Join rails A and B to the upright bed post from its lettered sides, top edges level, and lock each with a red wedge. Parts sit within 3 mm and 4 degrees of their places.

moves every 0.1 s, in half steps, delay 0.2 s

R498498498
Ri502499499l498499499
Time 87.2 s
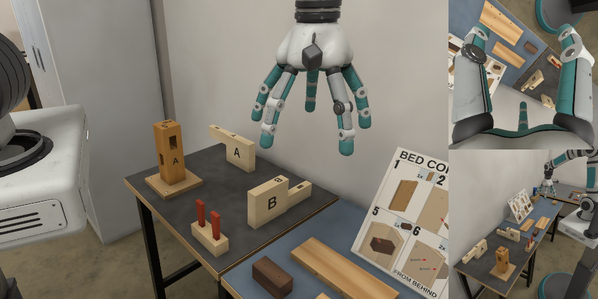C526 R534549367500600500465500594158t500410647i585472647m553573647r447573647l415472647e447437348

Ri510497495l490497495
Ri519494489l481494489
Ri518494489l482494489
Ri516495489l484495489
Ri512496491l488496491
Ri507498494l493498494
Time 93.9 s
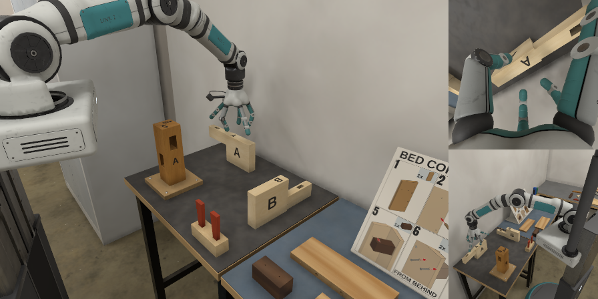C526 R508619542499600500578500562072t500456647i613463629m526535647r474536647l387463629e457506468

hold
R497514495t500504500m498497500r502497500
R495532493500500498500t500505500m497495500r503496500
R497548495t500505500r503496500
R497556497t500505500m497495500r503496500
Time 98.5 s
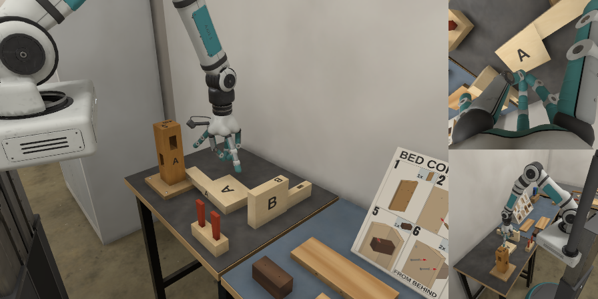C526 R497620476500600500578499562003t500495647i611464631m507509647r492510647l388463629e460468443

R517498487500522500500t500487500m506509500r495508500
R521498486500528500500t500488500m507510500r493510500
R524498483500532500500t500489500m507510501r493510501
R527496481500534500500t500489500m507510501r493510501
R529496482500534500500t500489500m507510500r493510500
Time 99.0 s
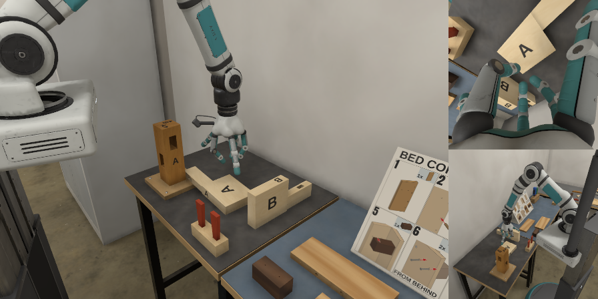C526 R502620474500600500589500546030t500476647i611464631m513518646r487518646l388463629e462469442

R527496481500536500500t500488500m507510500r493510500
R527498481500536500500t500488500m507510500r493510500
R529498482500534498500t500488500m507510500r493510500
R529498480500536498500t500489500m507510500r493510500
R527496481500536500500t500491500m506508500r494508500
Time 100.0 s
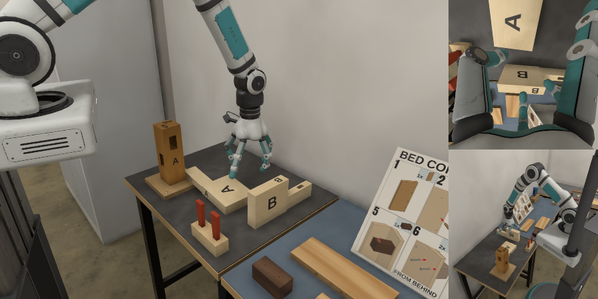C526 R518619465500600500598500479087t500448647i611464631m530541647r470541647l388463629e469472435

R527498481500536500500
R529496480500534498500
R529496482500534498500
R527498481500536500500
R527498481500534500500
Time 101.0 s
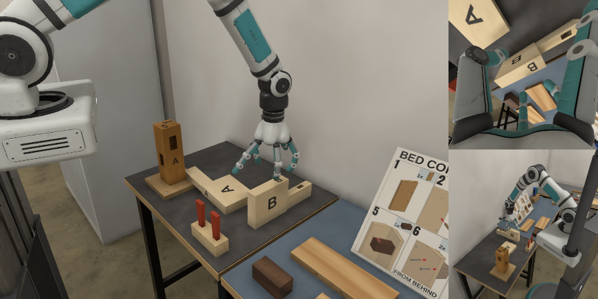C526 R533619457500600500566500425087t500448647i611464631m530542647r470542647l388463629e475476429

hold
hold
hold
R498514498t500504500m498497500r502497500
R499532496t500505500m497496500r503496500
R499548496500500502500t500505500m497496500r503496500
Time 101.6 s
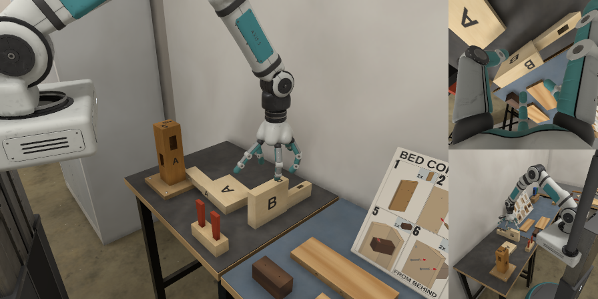C526 R534620456500600500562500422086t500449647i611464631m530541647r470541647l388463629e476477429

R499558496t500505500m497496500r503496500
R499568496t500506500m497496500r503496500
R498570498t500506500m497495500r503496500
R499558496t500506500m497495500r503496500
R501544496t500506500m497495500r503496500
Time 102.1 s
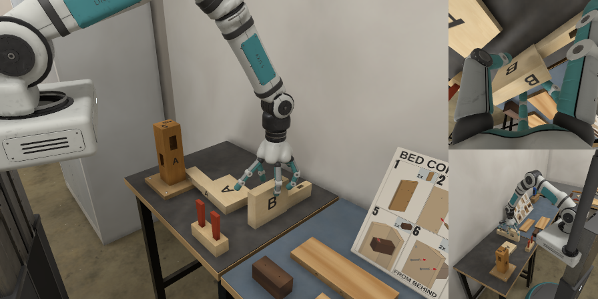C526 R534635455499600499562500422072t500457647i611464631m526536647r474536647l388463629e481487431

R501528494t500506500m497496500r503496500
R501516494t500506500m496496500r503496500
R501506496t500506500m496496500r503496500
Rt500506500m497496500r503496500
R498498498t500506500m497495500r503496500
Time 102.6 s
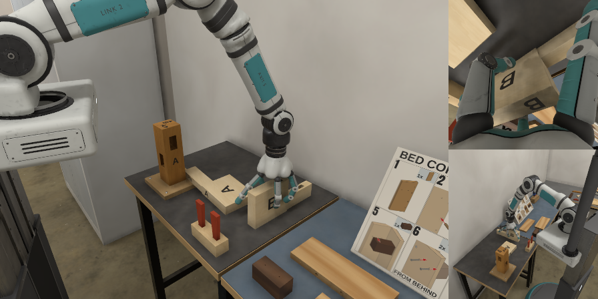C526 R535645455499600500562500422054t500467647i611464631m521529647r479530647l388463629e484497432

Rt500506500m497495500r503496500
Rt500506500m500499500r503496500
Rt500506500r503495500
Rt500506499r500500499
Rt500506499
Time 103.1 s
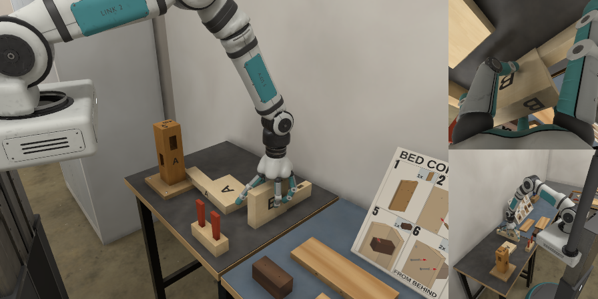C526 R535645455500600500562500422043t500475647i611464631m519526647r482526647l388463629e484497432

Rt500501499m498498499r502497499
Rt500511494i500500499m492489495r508487495l502501502
Rt500521487i497501502m486480489r515478489l504501504
Rt500529480i495502505m483476485r518474484l506502505
Ri495502504m486478486r515476484l506502505
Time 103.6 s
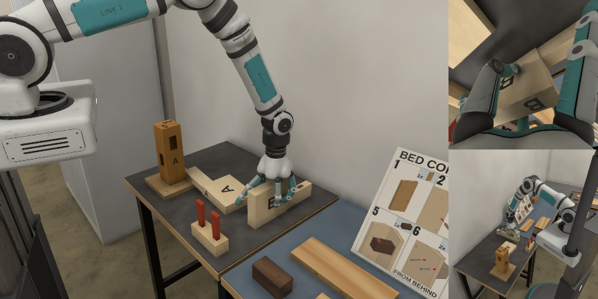C526 R535645455499600500562500422037t500479646i610464632m517524646r483524647l388464630e484497432

Rt500529480i496501503m489478487r512476485l506502505
Ri496501503r510475486l506502505
Ri494502504m491478488l506502504
Ri496501503r509475486l506502504
Rm491477488r509474486l506502504
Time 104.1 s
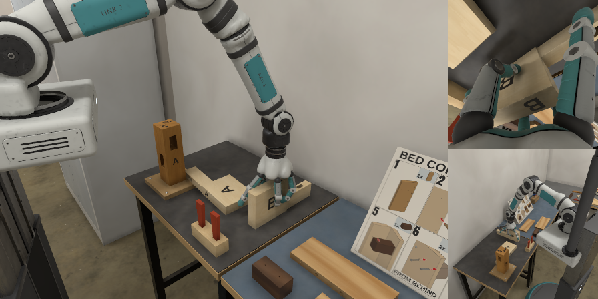C526 R535645455499600500562500422033t500480646i602467638m513523645r488523646l396466637e484497432

R500494498i498501501m492477488r508474486l506502504
R500482498i500500499l506503504
R498468498i501500499m492477487r507473485l507503504
R495454503502494500500i497501501l506502503
R492448510500486500500i494502503m493476487l505502503
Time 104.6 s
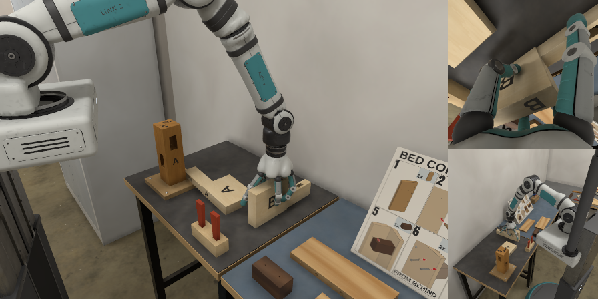C526 R535643455499600500562500422033t500480646i598468641m514523645r488523646l404469642e484496432

R489458520500476500500
R486474528500468500500i494502503r505472486l503501501
R485482531500464500500
R483484531500462500500m494477488
R481486531502464500500
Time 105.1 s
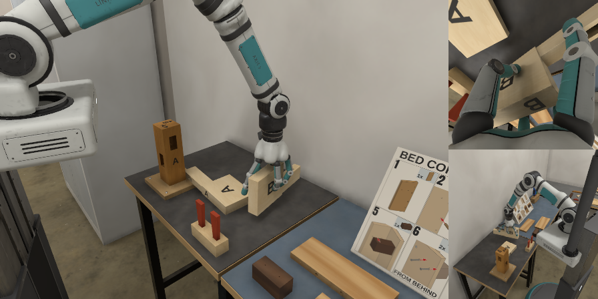C526 R532634460500600500577500436033t500479646i592470644m514522645r487523646l410470645e480488433

R483486531502464500500
R483486531500464500500m495477488r504472486
R483488531500464500500
R483488531502464502500i499500500r503471486
R483488531502464502500
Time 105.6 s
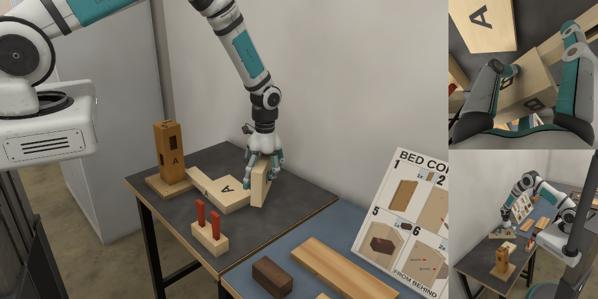C526 R527632470500600500595500467033t500479646i590471645m514522645r487523646l411470645e477486438

R483488531500464500500m496477489r502471486
R482490533500462500500
R482490533502464500500
R481492531502464500500m498476489r501471486
R481492531500464500500
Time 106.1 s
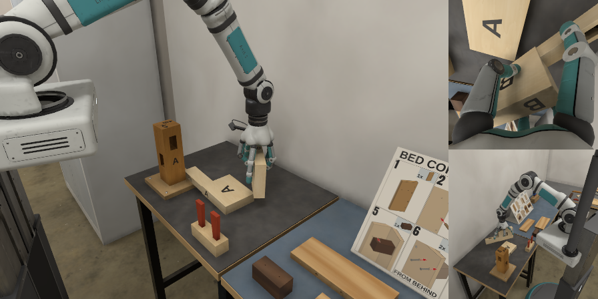C526 R523630479499600499600501503033t500479646i589471645m514522645r487523646l411470645e473486443

R482492533500464500500
R482492533502464500500
R481492531502464500500
R481492531500464500500m499477490r500470486
R482492533500464500500
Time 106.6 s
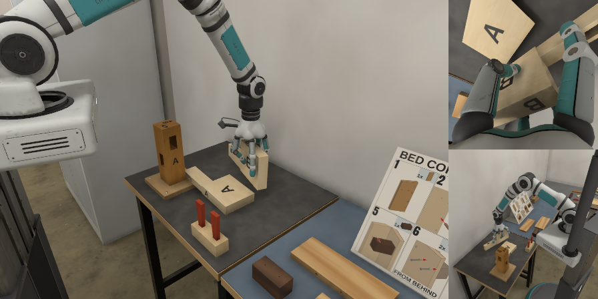C526 R517629490498600500591502540033t500479646i589471645m514522645r487523646l411470645e469486449

R482494533502464500500
R482494533502464500500m500477490r499470486
R480492533500464500500
R481492531500464500500
R480494533502462500500
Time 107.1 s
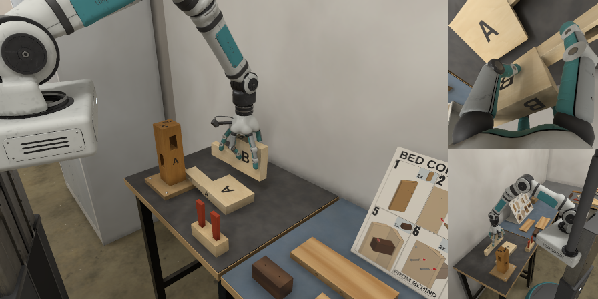C526 R513629499498600499574502567033t500479646i589471645m515522646r486523646l411470645e467488453

R482494533502462500500m501477490r498470486
R482492533502464500500
R482492533500464500500
R480494533500464500500t500530479m502477490r497470486
R481494531502464502500
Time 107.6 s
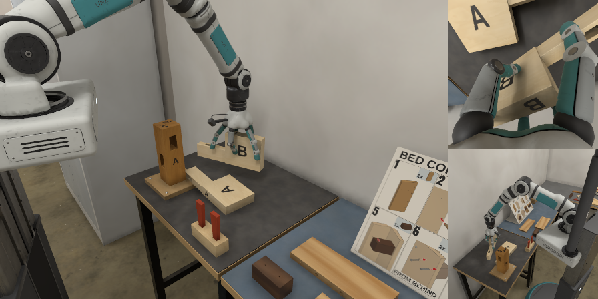C526 R508628508498600499546501589034t500479646i589471645m515522646r486523646l411470645e463489457

R482492533502464502500
R482492533500464500500m503477491r496469486
R482492533500464500500
R482492533502464500500
R483492531502464500500
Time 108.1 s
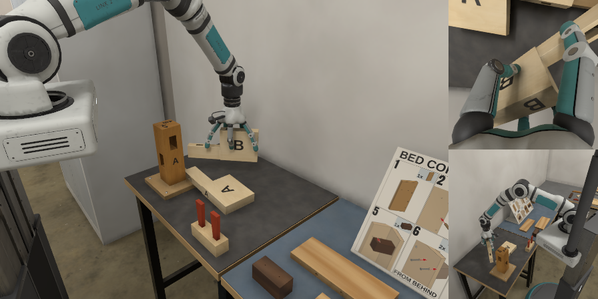C526 R503628518498600498512502599034t500479646i589471645m515522646r486523646l411470645e460492462

R482490533502464500500m504476490r496469486
R482490533502464500500
R483490531502464500500
R482490533500464500500
R482490533500464500500
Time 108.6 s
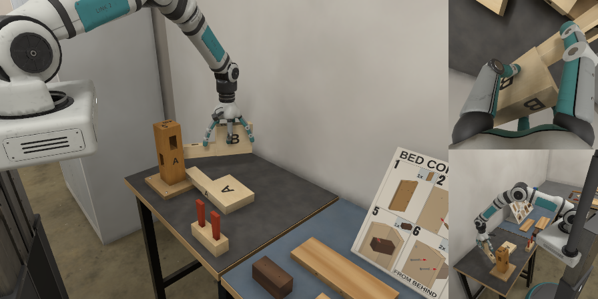C526 R499627528498600499477501597034t500479646i589471645m515522646r486522646l411470645e456495466

R483490531502464500500
R483490529502466500500m505476490r495470486
R485488523502470500500
R482488515500478500500
R478492497500488500500
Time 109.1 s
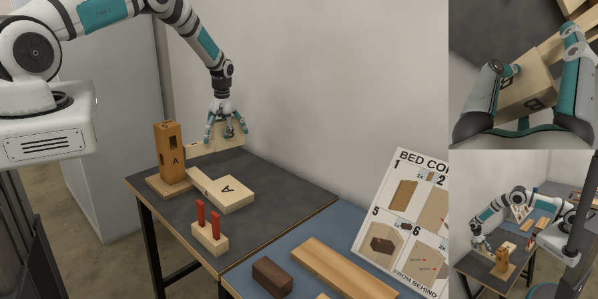C526 R494625537498600498446500584034t500479646i589471645m515522646r486522646l411470645e453499469

R479494485
R487494487
hold
hold
Rm506476491r495470487
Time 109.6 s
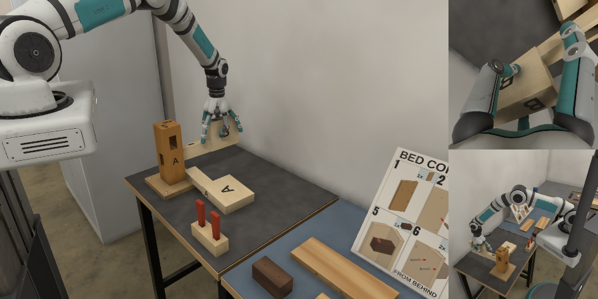C526 R490625537498600498439500579034t500479646i589471645m515522646r486522646l411470645e451497470

hold
R493494494
R487494493
R488494491
R490494492
R490494492502502500500
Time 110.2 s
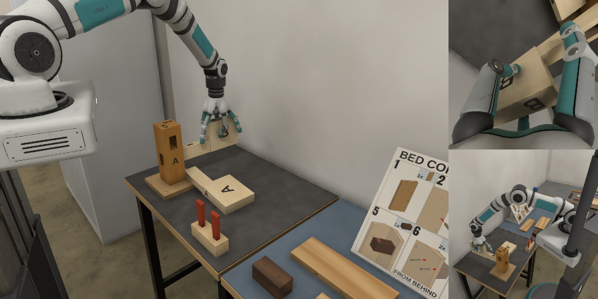C526 R489625537498600498439500579034t500479646i589471645m516522646r486522646l411470645e450496470

R486494489
R483492484502500498500m506475490r494470487
R480490481
R478490481502500498500
R478490479502500498500
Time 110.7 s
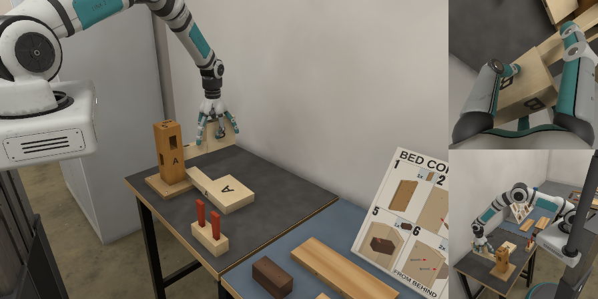C526 R486625534498600500440499580034t500479646i589471645m516522646r486522646l411470645e449492469

R478492479
R480494481
R487494487
R495494495
hold
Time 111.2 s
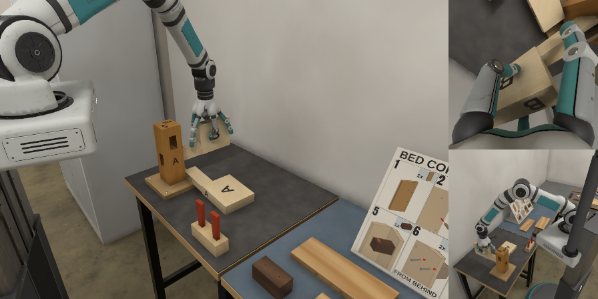C526 R480624529499600501440499580034t500479646i589471645m516522646r486522646l411470645e447486468

hold
R500496498t500524485m502481493r497478491
Rt500509496m500494498r501494498
R500496498t500499500m501500500r499500500l500499500
Rm501500500r499500500l500499500
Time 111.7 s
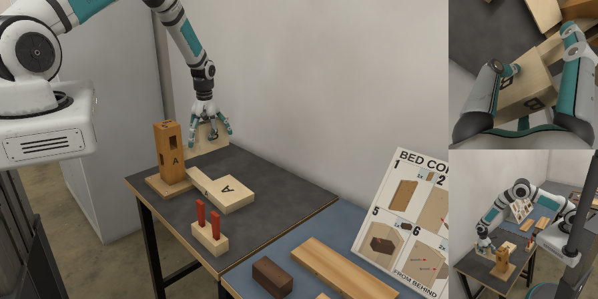C526 R480624529499600501440499580034t500479646i589471645m516522646r486523646l411470645e446486468

Rm501500500r498500500l500501500
R500492500t500500499l500501500
R512480509t500498499i502499499m502502499r497502499l498501499
R526466520500498498500t500491499i509497496m505506499r495505499l491498496
R540464531t500489500i513496493m505506500r495505500l486497492
